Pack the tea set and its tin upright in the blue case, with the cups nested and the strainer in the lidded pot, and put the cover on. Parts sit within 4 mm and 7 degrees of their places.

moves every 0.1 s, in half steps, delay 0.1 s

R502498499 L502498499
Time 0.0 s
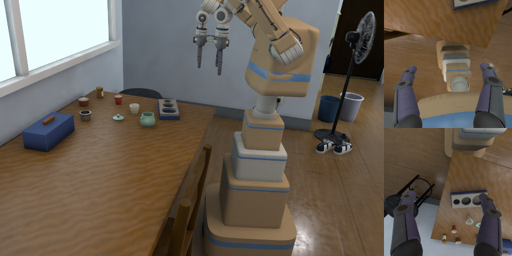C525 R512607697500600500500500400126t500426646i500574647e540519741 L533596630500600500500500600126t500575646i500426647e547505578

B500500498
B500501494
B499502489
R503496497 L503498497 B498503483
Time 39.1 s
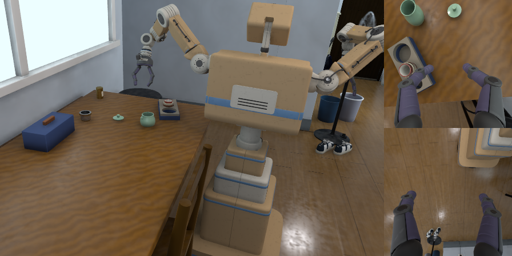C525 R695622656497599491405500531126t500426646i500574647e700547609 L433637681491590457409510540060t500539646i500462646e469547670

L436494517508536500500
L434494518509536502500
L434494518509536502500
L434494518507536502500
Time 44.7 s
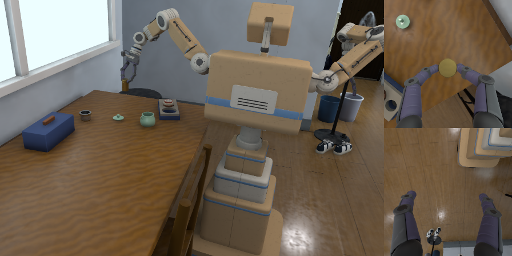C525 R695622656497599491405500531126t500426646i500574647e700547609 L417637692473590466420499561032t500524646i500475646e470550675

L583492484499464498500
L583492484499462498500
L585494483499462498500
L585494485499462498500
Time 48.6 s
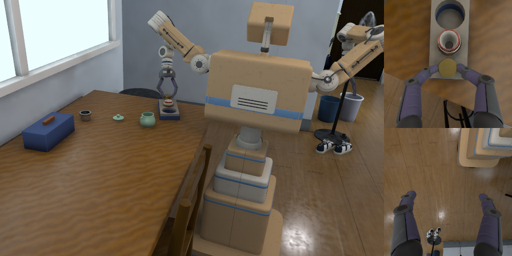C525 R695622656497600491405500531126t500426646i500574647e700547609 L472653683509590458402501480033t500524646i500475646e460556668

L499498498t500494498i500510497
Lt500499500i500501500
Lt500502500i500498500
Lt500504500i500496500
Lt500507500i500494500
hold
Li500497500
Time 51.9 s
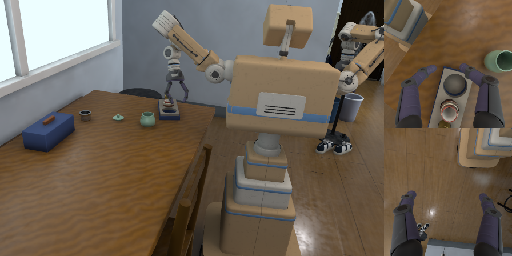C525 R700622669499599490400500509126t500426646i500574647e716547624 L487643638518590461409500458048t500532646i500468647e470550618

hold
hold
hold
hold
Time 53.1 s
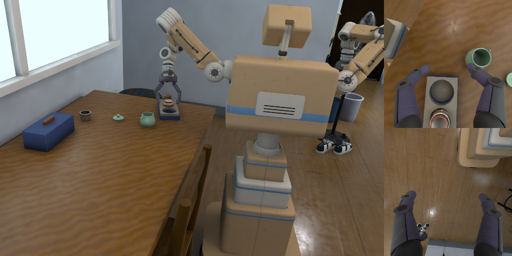C525 R700622669499600490400500510126t500426646i500574647e716547624 L473642631504582443401494484077t500547646i500453647e475547629

L459496475477528499500
L457496475475528499500
L457496475475526499500
L455498474476526497500
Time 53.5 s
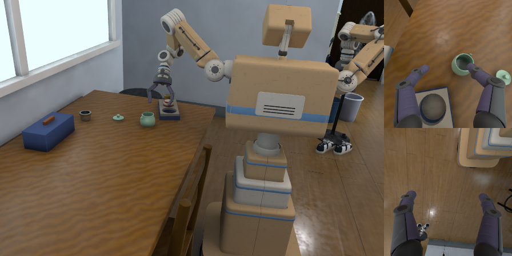C525 R700622669499600490400500510126t500426646i500574647e716547624 L464641625492570429400495505077t500547646i500453647e479550641

L452500473476524497500
L459504475480518497500
L468508478485512498500
L481516487493506498500
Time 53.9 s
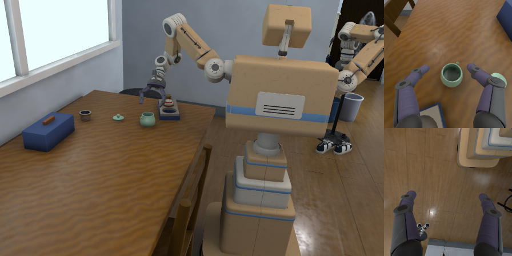C525 R700622668499600490400500510126t500426646i500574647e716547623 L454642620484559421402500520077t500547646i500453647e479555649

L492520494
L499512496
L501502498
hold
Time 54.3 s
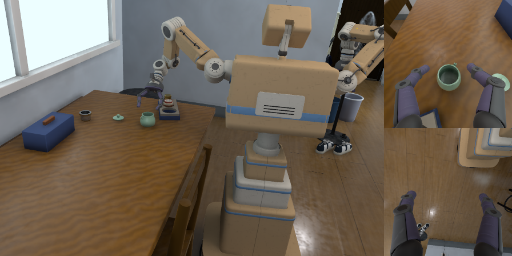C525 R700622668499600490400500510126t500426646i500574647e716547623 L453646619484558421402500520077t500547646i500453647e478558649

hold
L501512498500502500500t500495500i500505500
L499528498498504501500
L499534498t500495500
L502532499t500495500i500505500
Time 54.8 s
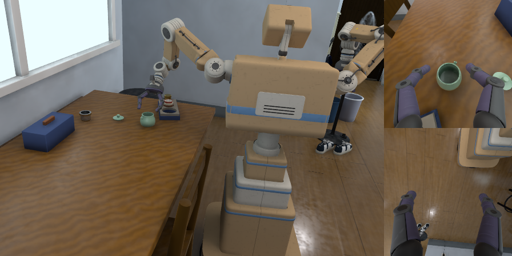C525 R700622668499600490400500510126t500426646i500574647e716547624 L453650619482558420402500522070t500543646i500457647e477562652

L502528499t500495500i500505500
L501520498t500495500i500505500
L501510498t500495500i500505500
Lt500495500i500505500
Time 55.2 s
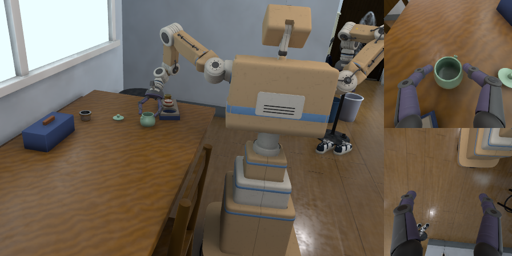C525 R700622668499600490400500510126t500426646i500574647e716547623 L453656619482557420402500522059t500537646i500462647e476566653

Lt500501500i500505500
Lt500496499i500508499
Lt500487497i500520495
Lt500477495i500530491
Lt500476494i500532490
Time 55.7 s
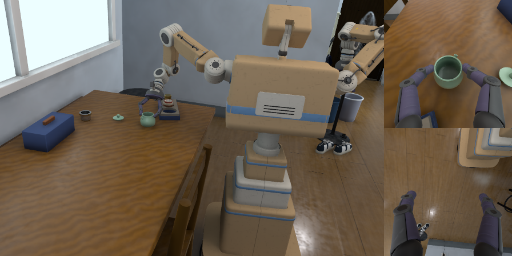C525 R700622668499600490400500510126t500426646i500574647e716547624 L453656619482558420402500522053t500535646i500466646e476566653

Lt500476493i500533489
L499496498i500534489
L501482498
L507468494501496502500
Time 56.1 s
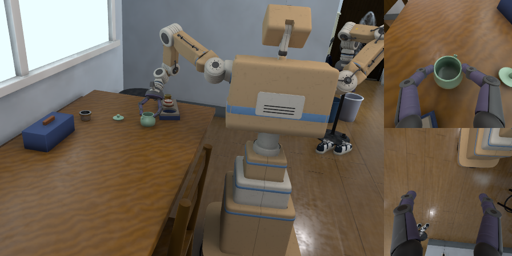C525 R700622669499599490400500510126t500426646i500574647e716547624 L453655619482558420402500522052t500534646i500466646e476565653

L517466487500484500500e511474495
L529470479500474500500e513472494
L536474475500468500500e502480487
L539476476500462500500
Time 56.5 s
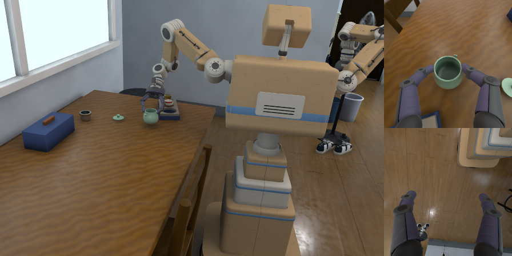C525 R700622669499599490400500510126t500426646i500574647e716547624 L459649616495558419400500506052t500534646i500466646e477559650

L540480480500460500500
L541484484500462500500
L542486485500464500500e495492485
L539488490500464500500e498492488
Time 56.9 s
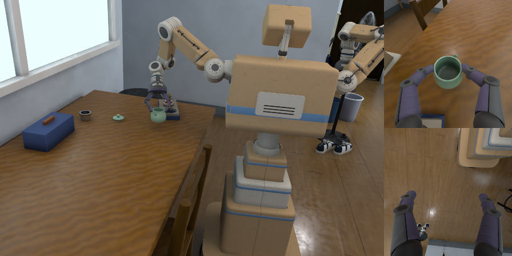C525 R700622668499599490400500510126t500426646i500574647e716547624 L468646612518558421403500477052t500534646i500466646e474557643

L538488495500462500500e490496480
L537490497499462498500e484500474
L538492501499462498500
L537492504500462500500
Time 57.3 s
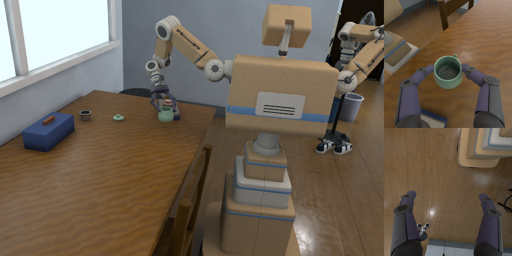C525 R700622668499599490400500510126t500426646i500574647e716547624 L477644613541558429413500450052t500534646i500466646e471556637

L533492507500464500500
L531492512500462500500
L529494514500462500500
L525494515500464500500
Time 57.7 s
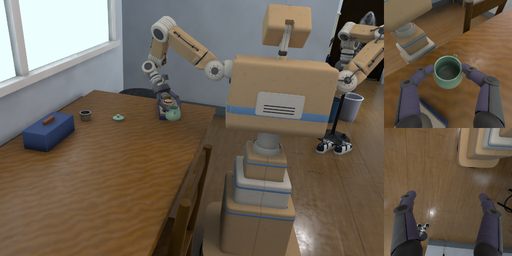C525 R700622668499599490400500510126t500426646i500574647e716547624 L484643616558558443430500428052t500534646i500466646e467557628

L524494518500462500500
L521494521500464500500
L518496524500464500500
L516494525500462500500
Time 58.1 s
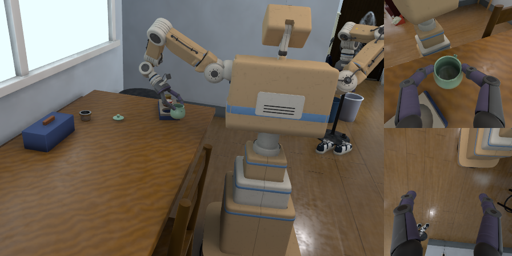C525 R700622668499599490400500510126t500426646i500574647e716547624 L489643621572558462453500412052t500534646i500466646e464558616

L512494526502462499500
L508494527502462499500
L504494528500464500500
L500494529500464500500
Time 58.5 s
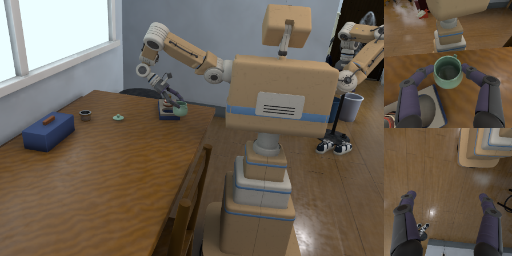C525 R700622668499599490400500510126t500426646i500574647e716547624 L491642628580558484480500402052t500534646i500466646e462562603

L497494530500464500500
L492494529500462500500
L490494530502462499500
L488494529502462499500
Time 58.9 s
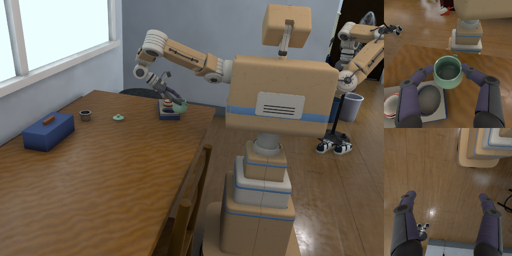C525 R700622668499599490400500510126t500426646i500574647e716547624 L489641636581558507508500400052t500534646i500466646e462567590

L483494528500464500500
L479494527501462502500
L475494526501462502500
L471496523500464500500
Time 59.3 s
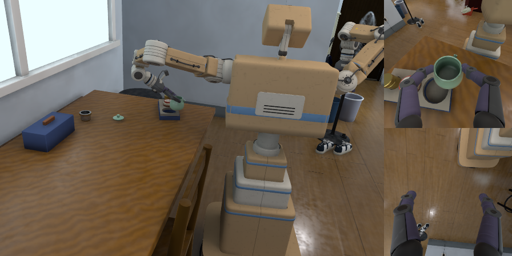C525 R700622668499599490400500510126t500426646i500574647e716547624 L484641643576558529535500406052t500534646i500466646e464574579

L469498522500464500500
L470500519502466499500
L475506514502472499500
L483512507501482502500
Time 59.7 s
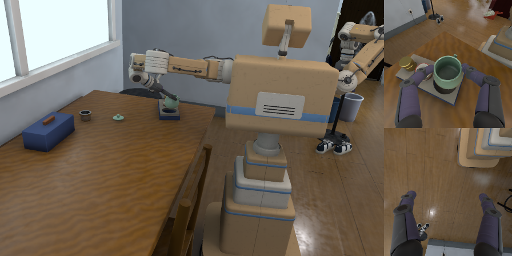C525 R700622668499599490400500510126t500426646i500574647e716547624 L477642648567557547557500418052t500534646i500466646e467581571

L492518502501492502500
L499520498
L501510498
hold
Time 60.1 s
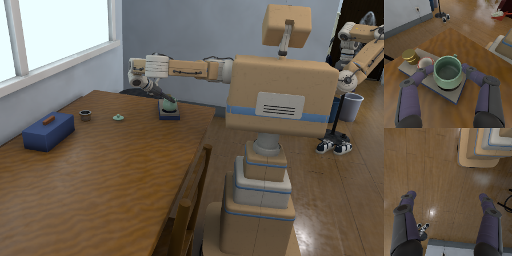C525 R700622669499599490400500510126t500426646i500574647e716547624 L476646649565557549560500420052t500534646i500466646e467584571

hold
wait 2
L499500498
L499504498498500501500
L501508498
